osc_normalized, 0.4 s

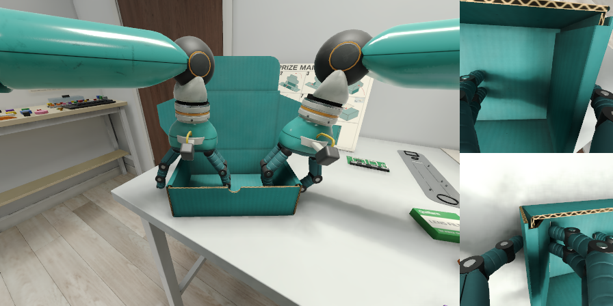R 463 -125 31, 1 22 -97, 2 97 22, 29, tips 0 -24 144, 12 22 146, -12 22 146. L 500 58 23, 1 7 -100, 4 100 7, 126, tips 0 73 145, 12 -72 147, -12 -72 146. Base. Head -3 27. Camera 198 -4 251, 89 -5 -45, -5 -100 0

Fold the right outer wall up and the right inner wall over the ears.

[0.004, -0.015, 0.005, 0.062, 0.007, 0.000, 0.91, 0.000, 0.043, -0.011, 0.000, -0.035, -0.008, 0.000, -0.035, -0.008, 0.000, 0.000, 0.000, 0.000, 0.000, 0.000, -0.97, 0.000, 0.000, 0.000, 0.000, 0.000, 0.000, 0.000, 0.000, 0.000, 0.000, 0.000, 0.000, 0.000, 0.000]
